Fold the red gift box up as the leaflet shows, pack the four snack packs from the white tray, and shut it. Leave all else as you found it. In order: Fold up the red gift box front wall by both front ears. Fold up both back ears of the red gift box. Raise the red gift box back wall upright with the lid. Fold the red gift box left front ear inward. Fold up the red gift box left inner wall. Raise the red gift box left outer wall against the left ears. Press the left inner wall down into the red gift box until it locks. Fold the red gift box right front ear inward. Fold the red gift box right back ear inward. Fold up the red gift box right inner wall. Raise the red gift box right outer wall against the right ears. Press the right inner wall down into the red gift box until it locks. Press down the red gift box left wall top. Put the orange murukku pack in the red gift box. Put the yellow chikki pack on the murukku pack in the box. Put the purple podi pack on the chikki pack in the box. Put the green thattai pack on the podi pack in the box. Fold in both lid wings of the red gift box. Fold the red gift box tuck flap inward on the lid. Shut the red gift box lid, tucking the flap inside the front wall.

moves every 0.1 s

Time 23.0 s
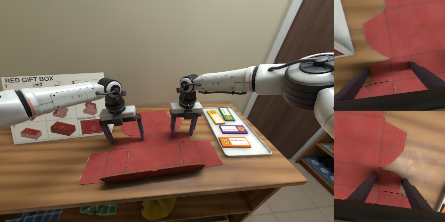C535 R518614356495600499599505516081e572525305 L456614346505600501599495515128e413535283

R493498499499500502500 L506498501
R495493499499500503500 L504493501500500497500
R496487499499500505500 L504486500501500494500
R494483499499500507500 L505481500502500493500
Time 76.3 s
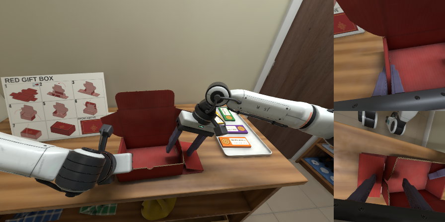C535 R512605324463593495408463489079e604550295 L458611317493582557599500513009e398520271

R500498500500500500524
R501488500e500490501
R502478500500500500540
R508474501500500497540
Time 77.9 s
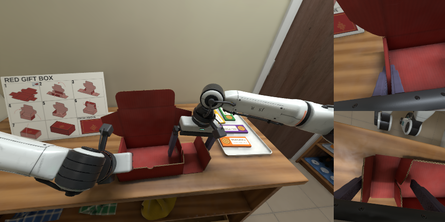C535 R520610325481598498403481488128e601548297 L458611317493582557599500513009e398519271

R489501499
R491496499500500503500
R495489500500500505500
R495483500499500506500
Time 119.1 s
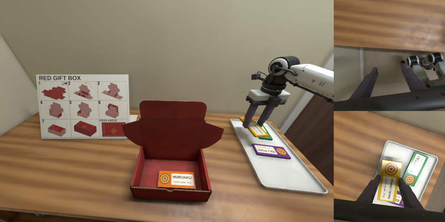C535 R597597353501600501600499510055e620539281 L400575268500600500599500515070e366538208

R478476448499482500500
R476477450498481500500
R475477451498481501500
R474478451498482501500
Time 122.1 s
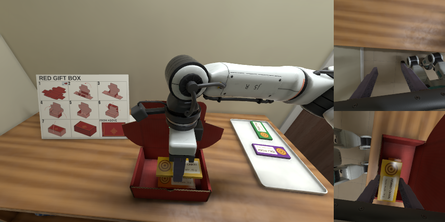C535 R509588298500600500504500600055e583530303 L400575268500600500599500515070e366538208

R501514506
R501528511
R501535510
R501535506
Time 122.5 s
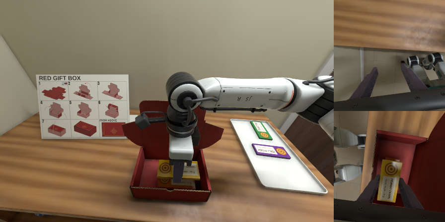C535 R509598301500600500504500600055e584536304 L400575268500600500599500515070e366538208

R500532502
R500526500
R500519500
R500512500500500500510
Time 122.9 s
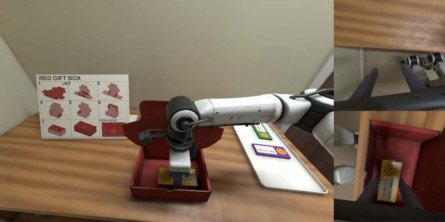C535 R509610302500600500503500600055e584542304 L400575268500600500599500515070e366538208

R500506500500500500509
hold
hold
hold
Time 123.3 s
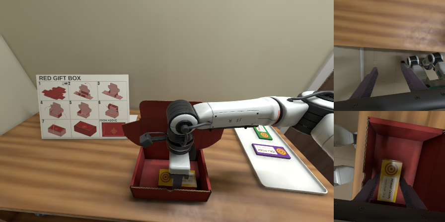C535 R509611302500600500503500600064e584543304 L400575268500600500599500515070e366538208

hold
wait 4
R500491501
R500481500
R500469499
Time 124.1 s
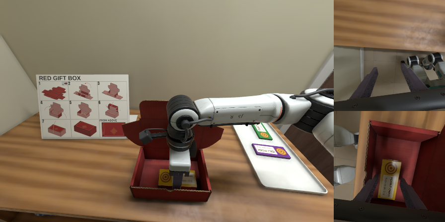C535 R509607302500600500504500600064e584541304 L400575268500600500599500515070e366538208

R500459497e497477499
R500456492e497473498
R503458486500501500504
R520464480
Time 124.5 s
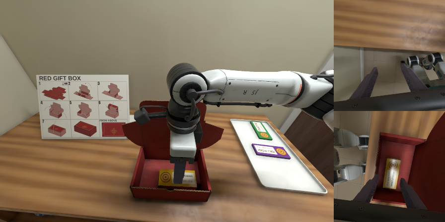C535 R509591299500600500504500600064e584530303 L400575268500600500599500515070e366538208

R539471477499501499500
R550476480499502499500
R553479487
R555484496499502500500
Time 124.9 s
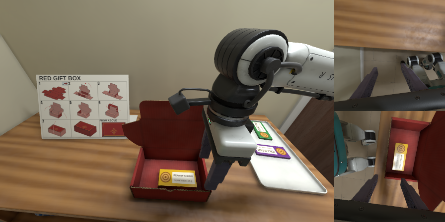C535 R529577290500600501506499600068e603527294 L400575268500600500599500515070e366538208

R557489505
R557494515499502499500
R556499522
R555503527e530512464
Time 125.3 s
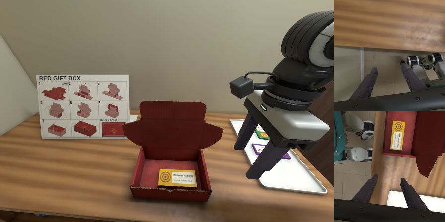C535 R554574296499600500509500600068e622533278 L400575268500600500599500515070e366538208

R554506531500502499500
R553508533
R552511534500502498500
R551512535500502498500
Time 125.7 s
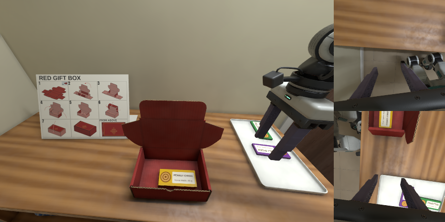C535 R576577310499600499511501599068e631537266 L400575268500600500599500515070e366538208

R551513535501502499500
R551514534501502499500
R551514534
R552515534501502499500
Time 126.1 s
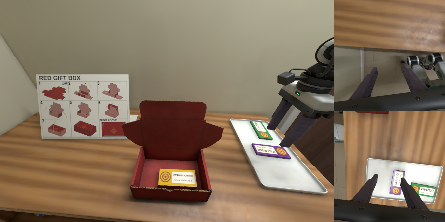C535 R595581323499600499513501599068e632540263 L400575268500600500599500515070e366538208

R549515531
R531510519501501498500
R511504507
hold
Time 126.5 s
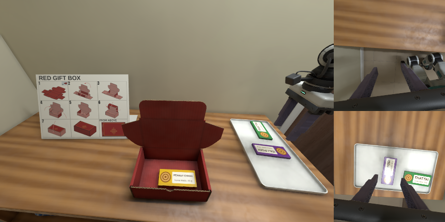C535 R611585333500600500515500599068e632540265 L400575268500600500599500515070e366538208

hold
hold
R501501500
R501501500
R502501500
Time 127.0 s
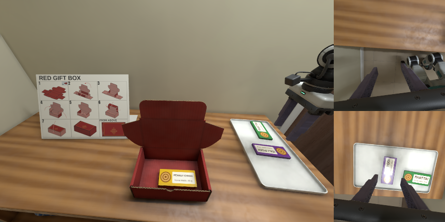C535 R611586333500600500515500599068e632540265 L400575268500600500599500515070e366537208

hold
hold
hold
R502500511501515500500e497496504
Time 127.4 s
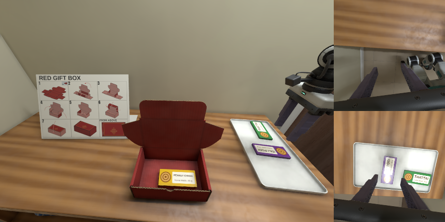C535 R612586334500600500518500598068e632541265 L400575268500600500599500515070e366538208

R505500521503530500500
R507500524504534500500
R507500524504534501500
R507499524505534501500
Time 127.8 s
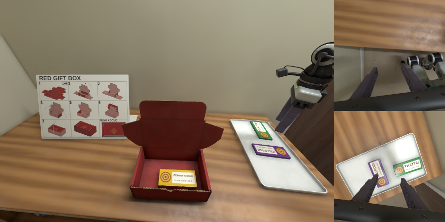C535 R614586345501600505565496576068e629539270 L400575268500600500599500515070e366538208

R507499524505534501500
R506500524505535502500
R507500523505535502500
R507500523505534503500
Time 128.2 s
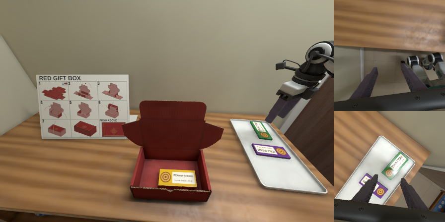C535 R617586355502599511595495532068e625539275 L400575268500600500599500515070e366538208

R507500524505534503500
R506500524505534504500
R506500522505531504500
R504500514503519502500
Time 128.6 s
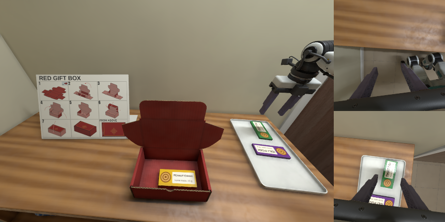C535 R620586365502599516599500485068e621539281 L400575268500600500599500515070e366538208

hold
hold
hold
R500500500500500500500
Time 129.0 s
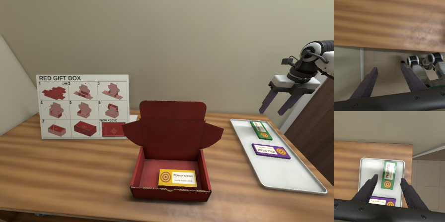C535 R620586365503599517598500483068e620539281 L400575268500600500599500515070e366538208

R500500499500498500500
R498500495499484498500
R497500491498469495500e505496495
R496500490497463494500
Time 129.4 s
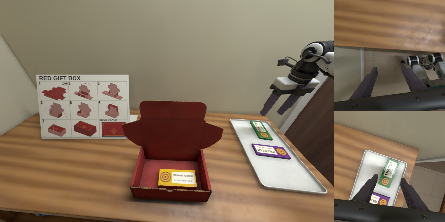C535 R619586363503599516600496507068e621539280 L400575268500600500599500515070e366538208

R495499490497463495500
R495500489497463496500
R495500489497462496500
R496501490497462496500
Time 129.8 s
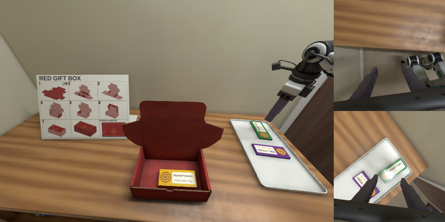C535 R617586358502599513575490566068e623539277 L400575268500600500599500515070e366538208

R496501490497463496500
R495500489497463496500
R495500489497462496500
R496500490497462497500
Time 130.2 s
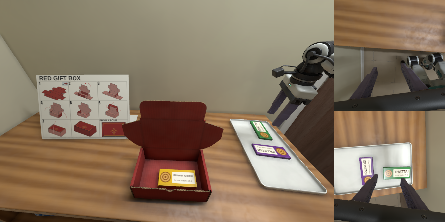C535 R615586353502600510526490596068e625539275 L400575268500600500599500515070e366538208

R496500490497462497500
R495500490497462497500
R495500489497462498500
R496500489497462498500
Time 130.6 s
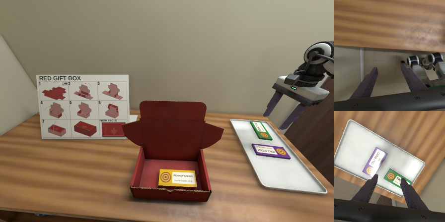C535 R613586349501600506468494595068e626539274 L400575268500600500599500515070e366538208

R496501490497462498500
R496501490497463499500
R495500489498463499500
R495500489498462499500e503498495
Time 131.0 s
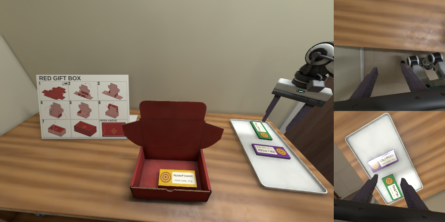C535 R611586345501600504426498567068e628540272 L400575268500600500599500515070e366538208

R496500489497462500500e502496496
R496500490497462500500
R496500491498465500500
R497500494499478500500
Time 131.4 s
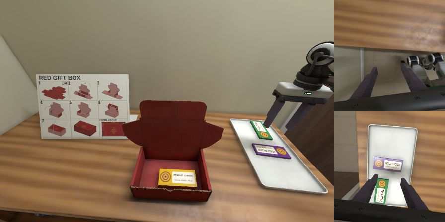C535 R610586340500600500401500513068e629539270 L400575268500600500599500515070e366537208

hold
hold
hold
hold
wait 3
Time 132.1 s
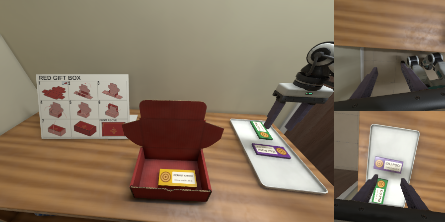C535 R609586339500600500401500511068e629539270 L400575268500600500599500515070e366537208

R500499498500515500500
R501499495500530500500
R502500494500535500500
R501501495500535500500
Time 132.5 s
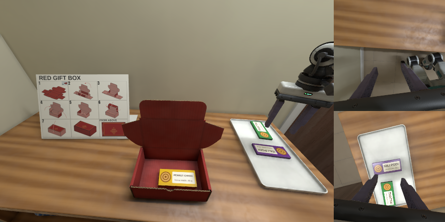C535 R610586338500600500414500551068e630539268 L400575268500600500599500515070e366537208

R501500495500535500500
R502500494500535500500
R502500494500535500500
R501500495500535500500
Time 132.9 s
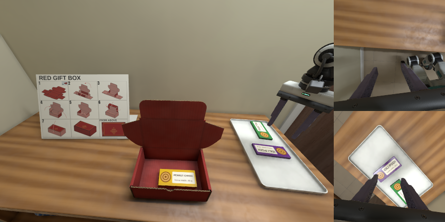C535 R610586335500600500446500584068e631540266 L400575268500600500599500515070e366537208

R501500495500535500500
R501500495500535501500
R501500495500535501500
R501500495500533500500
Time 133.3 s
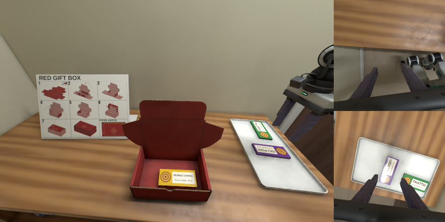C535 R611586333500600500504500600068e632540264 L400575268500600500599500515070e366537208

R501500497500520500500
hold
R500500500500501500500
hold
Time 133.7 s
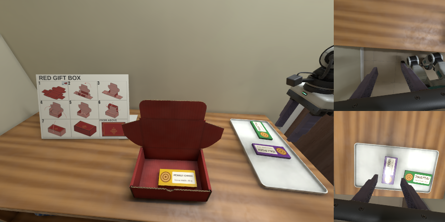C535 R611586332500600500516500599068e632540263 L400575268500600500599500515070e366537208

hold
R499519500e501500497
R498538500
R499543500
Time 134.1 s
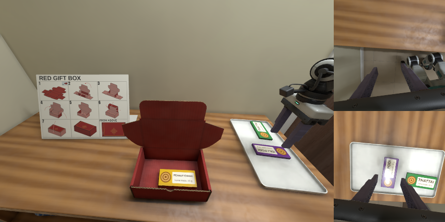C535 R611597332500600500516500599068e633541262 L400575268500600500599500515070e366538208

R500540500
R500532500
R500525500
R500518500500500500500
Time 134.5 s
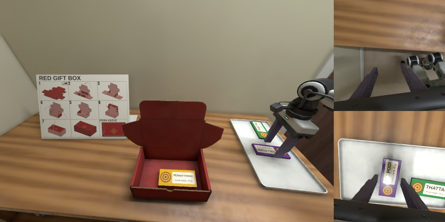C535 R611610332500600500516500599068e633544261 L400575268500600500599500515070e366538208

R500513500
R500509500
R500507500
hold
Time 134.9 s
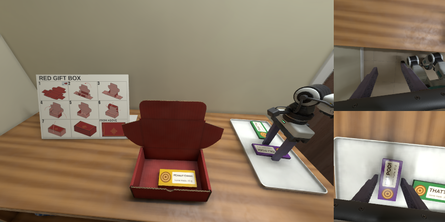C535 R611614332500600500516500599068e633545261 L400575268500600500599500515070e366538208

hold
R500500500500500500482
hold
hold
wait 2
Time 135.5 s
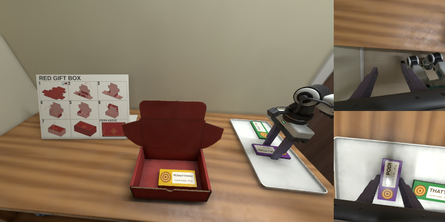C535 R611614332500600500516500599055e633545261 L400575268500600500599500515070e366538208

hold
hold
R500500500500500500494
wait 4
R500493500
R500484500
R500473500
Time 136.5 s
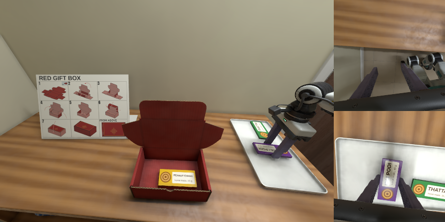C535 R611611332500600500516500599055e633544261 L400575268500600500599500515070e366538208

R497465498
R480466485500499500500
R463472471
R456476464499498500500
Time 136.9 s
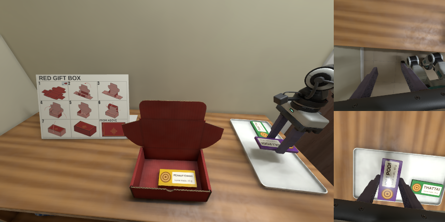C535 R602597326501600501515499599055e634542259 L400575268500600500599500515070e366538208

R454477463499498501500
R453476464499498501500
R453476464e496492508
R452477465499498501500e494489513
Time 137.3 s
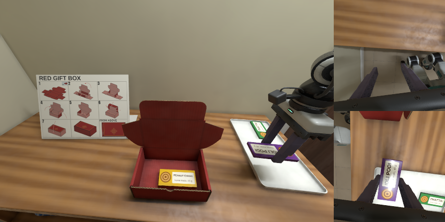C535 R582586310501600501512499599055e634540259 L400575268500600500599500515070e366538208

R450479466
R448481468498498501500
R446482471
R444486475499498501500
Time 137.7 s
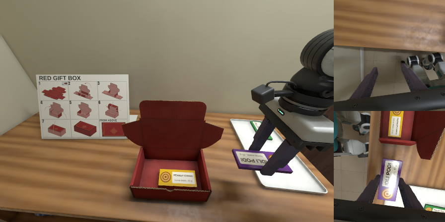C535 R560577296501600500509500600055e627534272 L400575268500600500599500515070e366537208

R442491479499498501500
R439497486499498501500e455480544
R438503494e449482541
R439511503499498501500e447491537
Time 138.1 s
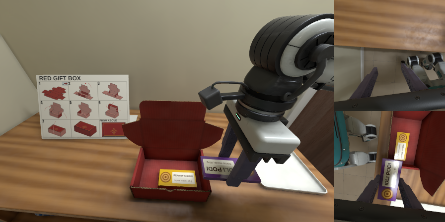C535 R535576290501600500507500600055e607526291 L400575268500600500599500515070e366538208

R442519511
R445525519500499502500
R451526522501498502500
R470517515
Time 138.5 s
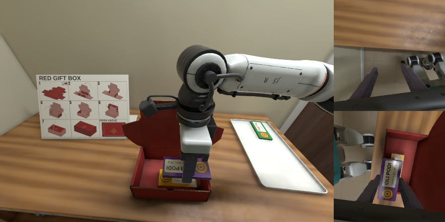C535 R512585296501600499504501600055e586528302 L400575268500600500599500515070e366538208

R489507505
hold
hold
R499516507
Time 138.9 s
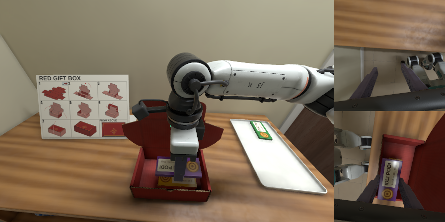C535 R509587297500600500503500600055e584529303 L400575268500600500599500515070e366538208

R499532512
R500536510
R500531506
R500525503
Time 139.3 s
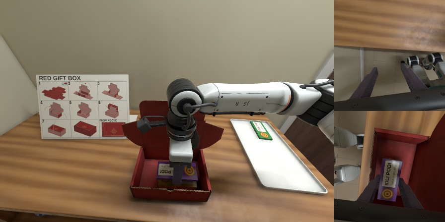C535 R509601301500600500503500600055e584537304 L400575268500600500599500515070e366538208

R500521501500500500500
R501516500
R500511499500500500510
R500505499500500500509
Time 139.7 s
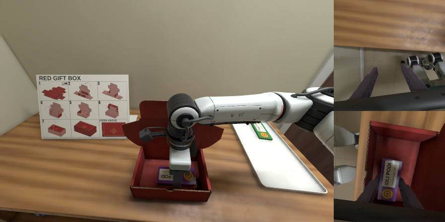C535 R509608302500600500504500600055e584541304 L400575268500600500599500515070e366538208

hold
R500500500
hold
hold
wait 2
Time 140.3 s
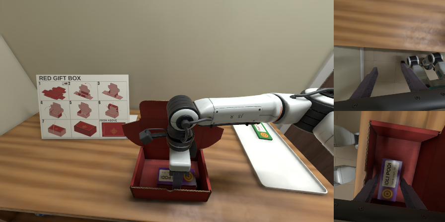C535 R509609302500600499504501600064e584541304 L400575268500600500599500515070e366538208

R500491500
R500481500501500500500
R500471499e498482499
R500465496e500477498
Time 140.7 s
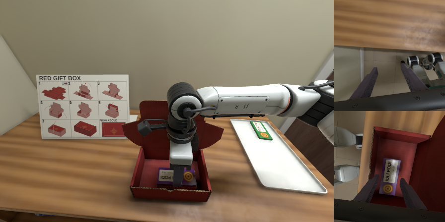C535 R509599301500600501504499600064e584537304 L400575268500600500599500515070e366538208

R499462492e497478498
R502463487500502500504
R520467481500509500500
R539471478501516499500
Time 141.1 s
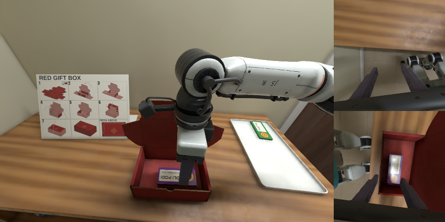C535 R513585296500600501509499600067e588528302 L400575268500600500599500515070e366537208

R550474482502520499500
R553477489501521500500
R555481499501520500500
R556485509501520500500
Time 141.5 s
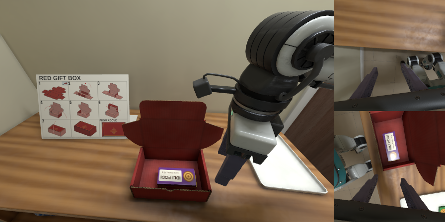C535 R538574292500600505542496591068e608525289 L400575268500600500599500515070e366538208

R555489518501521500500e542508462
R554494525502521499500e535509464
R552498531502520499500
R550501536502520500500
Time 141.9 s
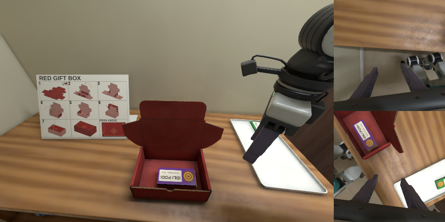C535 R561571304500600507568495573068e625529274 L400575268500600500599500515070e366538208

R549504539502521500500
R547505541503521500500
R546507542503520501500
R545509543503520501500
